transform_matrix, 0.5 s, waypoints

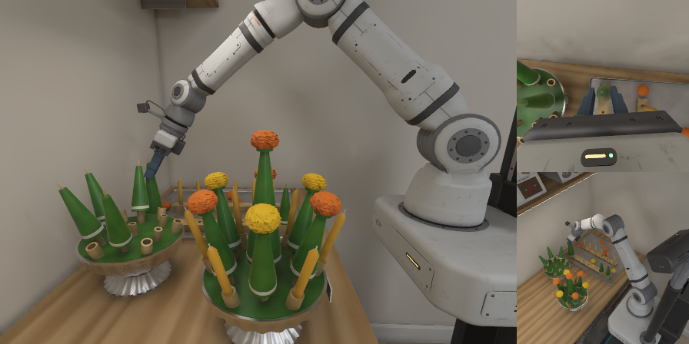R 752 -119 971, 49 9 -87, 18 -98 0, 29. Base. Camera 441 547 1156, 3 -96 -26, -100 -4 0
matrix: 0.856 0.178 0.486 0.752 0.155 -0.984 0.088 -0.119 0.493 0.000 -0.870 0.971; gripper: 0.029
base: 0.000 0.000 0.000

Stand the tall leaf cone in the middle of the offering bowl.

matrix: 0.856 0.178 0.486 0.751 0.155 -0.984 0.088 -0.117 0.494 0.000 -0.870 0.998; gripper: 0.020
